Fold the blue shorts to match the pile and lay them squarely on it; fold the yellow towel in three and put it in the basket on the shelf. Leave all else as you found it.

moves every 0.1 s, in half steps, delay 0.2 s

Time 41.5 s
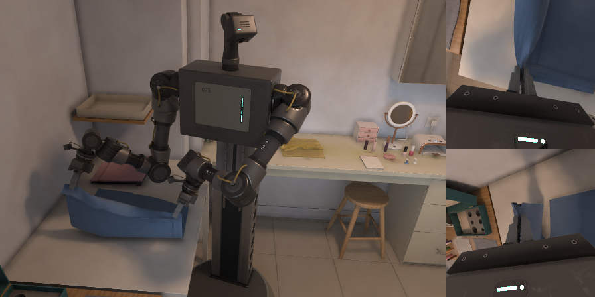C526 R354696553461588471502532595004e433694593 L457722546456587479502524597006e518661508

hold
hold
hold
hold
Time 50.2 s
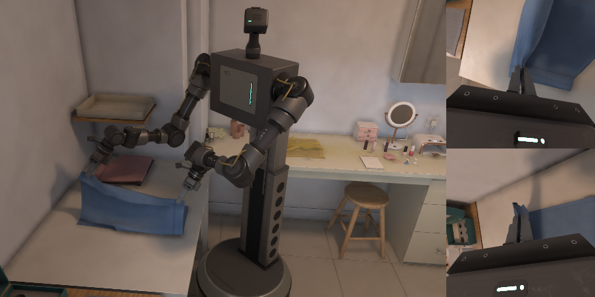C526 R355706594445578471501536593004e442683659 L457724574449577462503546589006e520666543

L502502502498500500500
hold
hold
hold
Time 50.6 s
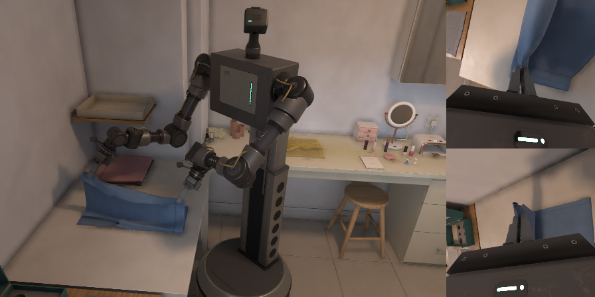C526 R355708596444577470501537593004e444685661 L457725575448576461503547588006e521667545

L500500500
hold
hold
hold
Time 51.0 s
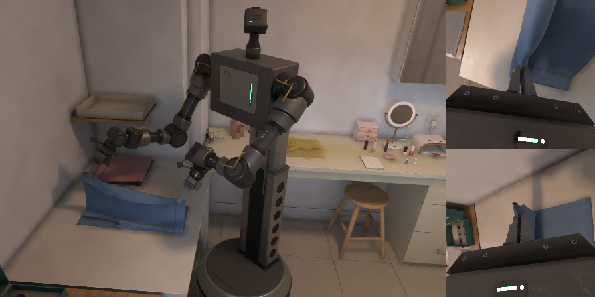C526 R355708596444577470501537593004e444685661 L457725575448576461503547588006e521667545

hold
hold
hold
hold
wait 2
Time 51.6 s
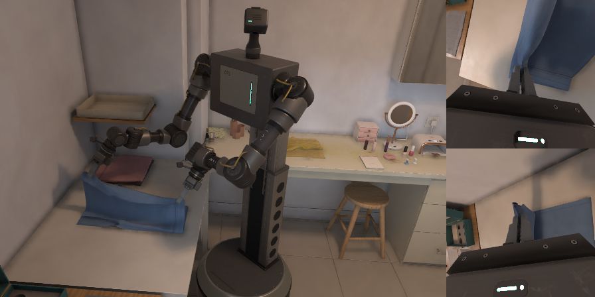C526 R355708596444577470501537593004e444685661 L457725575448576461503547588006e521667545

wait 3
R498498500
R498492492 L500498496
R499486484 L500498494
R501480474 L500496490e514506493
R502478468 L502494490e518508491
R500474462 L503494488e518508491
R500472460 L501492486e513504489
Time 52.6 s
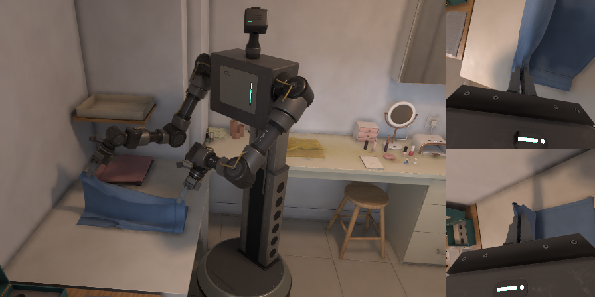C526 R355705592444577470501537593004e441683658 L457725574449576461503547588006e523668544

R500472454 L499492482e513502487
R500472452 L499492480e513500485
R501476448 L501492480e513500485
R501478446 L501492480e513498485
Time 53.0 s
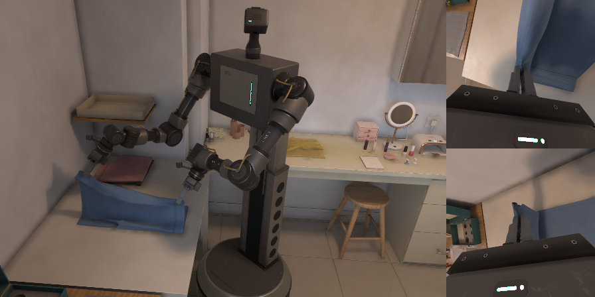C526 R355700584444577470501537593004e437679653 L457723571448576461503547588006e525668541

R501480446 L501492480e511496483
R501482446 L501492478e511494481
R500484450 L501492478e511494481
R498486452 L499494480e511494483
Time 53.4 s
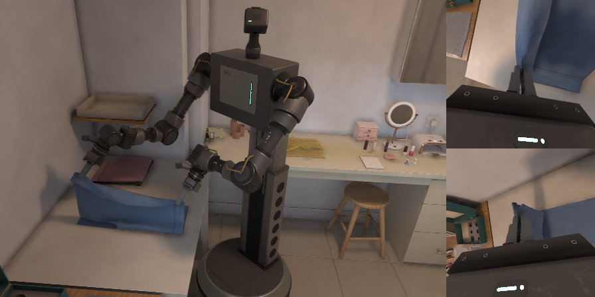C526 R355695573444577471501537593004e433674646 L457722567448576461503547588006e528667537

R498488456 L501496480e511496485
R500492462 L501496482e509496484
R502494468 L501496486e507494486
R499494476 L500496490e502494490
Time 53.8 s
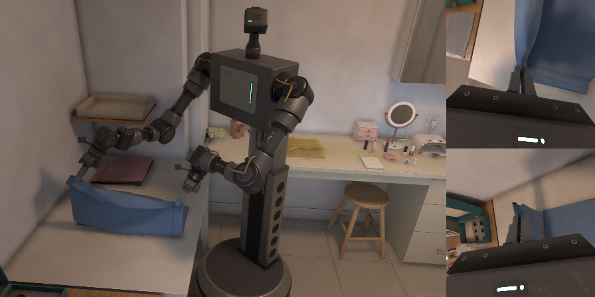C526 R355693563444577470501537593004e431669639 L457720562448576461503547588006e530666534

R499496486 L500498494e500496494
Le500498498
hold
hold
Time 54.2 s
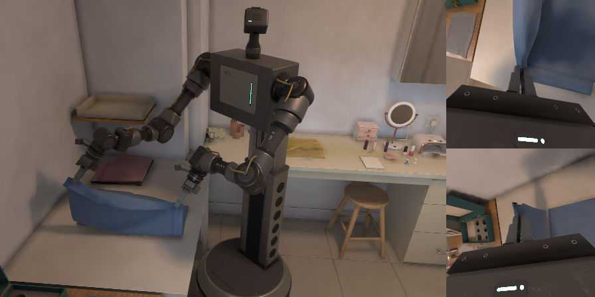C526 R355692559444577471502537593004e431667636 L457720560448576461503547588006e530665532

hold
hold
hold
hold
